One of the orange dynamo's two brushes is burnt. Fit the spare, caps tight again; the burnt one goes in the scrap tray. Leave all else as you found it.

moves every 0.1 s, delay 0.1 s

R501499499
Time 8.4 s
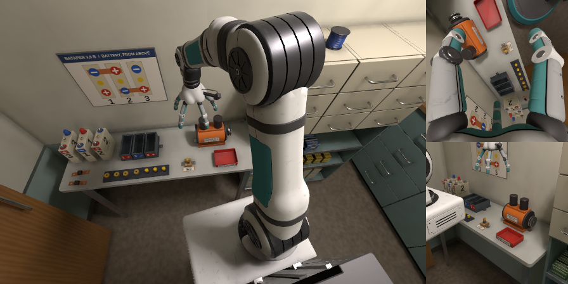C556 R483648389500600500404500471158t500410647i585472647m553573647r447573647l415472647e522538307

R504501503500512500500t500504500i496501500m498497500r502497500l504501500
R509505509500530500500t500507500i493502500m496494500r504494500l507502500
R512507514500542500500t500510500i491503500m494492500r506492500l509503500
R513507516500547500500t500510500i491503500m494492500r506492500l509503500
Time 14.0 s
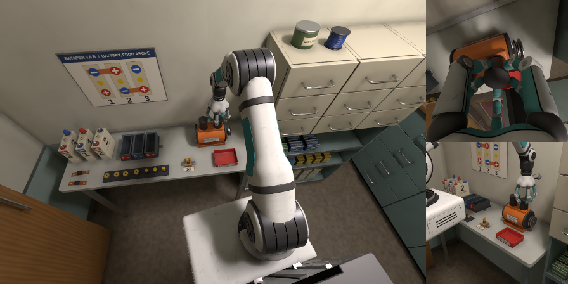C556 R509697424500600500547500412049t500467647i530491647m518526647r480526647l468489648e524570346

R501499499500478500500t500522490i474507486m485477486r518477486l531512484
R501499499500484500500t500523489i472505485m485475484r520476484l531513482
Rr520477484l530514483
Ri472504485
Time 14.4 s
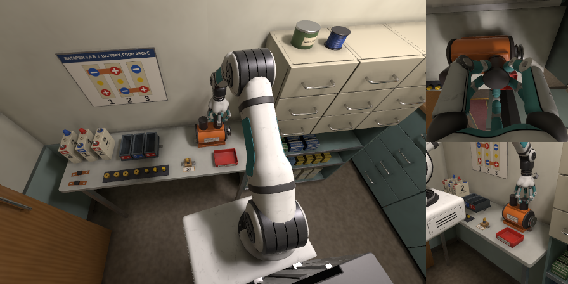C556 R509697424500600500567500425045t500469646i529493646m516525646r480524646l470488647e524570346

R501498499500499500500i472503485m486475485r520478484l529515483
Rm487475485
R501498499500496500500t500521491i474502487m488476487r519479486l527514485
R501498499500482500500t500518492i477502489m489479489r516482488l524512487
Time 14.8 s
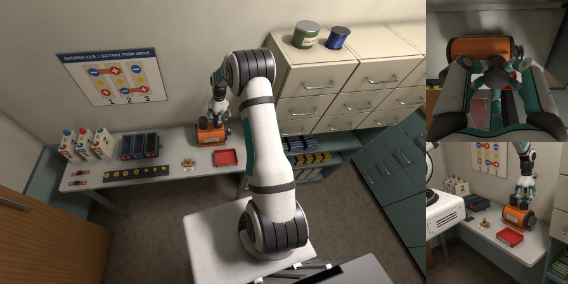C556 R509697424500600500567500426045t500469646i528492646m517524646r481525646l470489647e524570346

R501498499500466500500t500516493i480501490m490482490r514483490l522511489
R501499499500455500500t500515493i481502491m490484491r512484491l521509490
R501499499500449500500t500514495i483502493m490486493r510485493l519508492
R501498500500447500500t500513495m489487493r508485493l518507492
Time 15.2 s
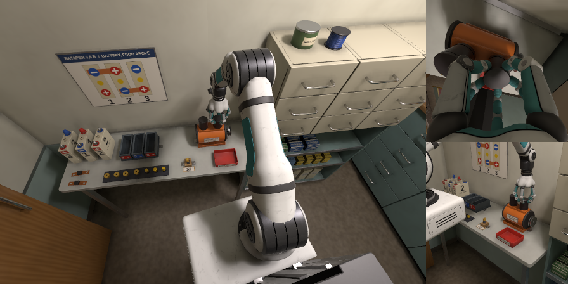C556 R509697424500600500593500462045t500469646i529490646m519523646r484526646l470491647e524570346

R500498500500447500500i484503493m489488493l517506492
R500499499500447500500t500513495r507486494l517506493
R500499499500447500500i485502494m490488494
R500499499500448500500t500512495
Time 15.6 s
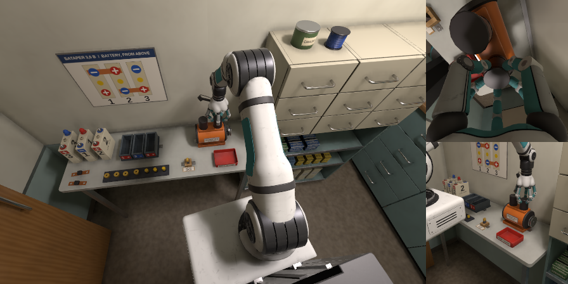C556 R508697424500600500591500541046t500469647i529490646m519524646r483526646l470491647e524570346

R500499499500448500500l517506493
R500499498500447500500r507486494
R500499498500447500500
R500499498500448500500
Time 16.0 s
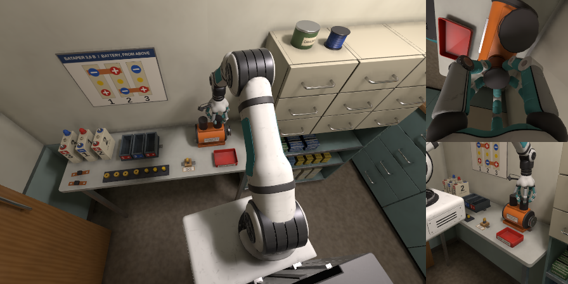C556 R508697424500600500534500594046t500469647i529490646m518524646r482526646l470490647e524570346

R500499498500448500500
R501499498500447500500
R501499498500447500500
R501499498500447500500
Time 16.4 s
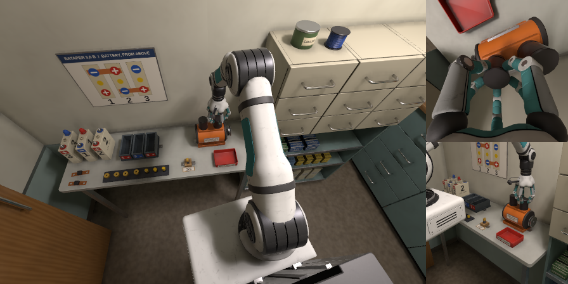C556 R508697424500600500456500590046t500469647i529491646m518524646r482525646l470490647e524570346

R501499498500448500500
R501499498500448500500
R501499498500447500500
R502499498500447500500
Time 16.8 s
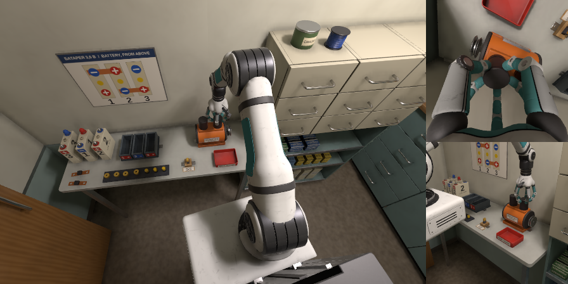C556 R508697424500600500405500531046t500469647i529491646m518524646r482525646l469490647e524570346

R502499498499449500500m491489494r507486494l517505493
R502499498499450500500
R502499498500450500500
R502499499500450500500
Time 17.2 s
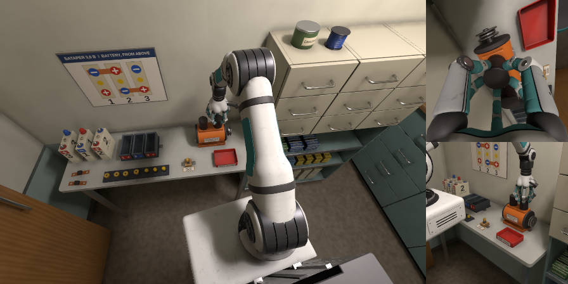C556 R508697423500600500411500454046t500468647i529491646m518524646r481525646l469490647e524570346

R502499499500450500500
R502499499500450500500
R502499499500456500500
R501499499500468500500
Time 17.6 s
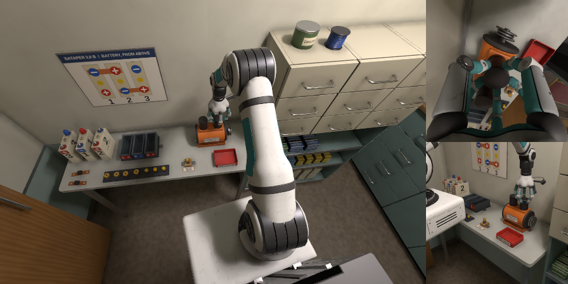C556 R509697424500600500467500406046t500468647i529491646m518524646r481525646l469489647e524569346

R501499499500482500500
R501499499500493500500
hold
hold
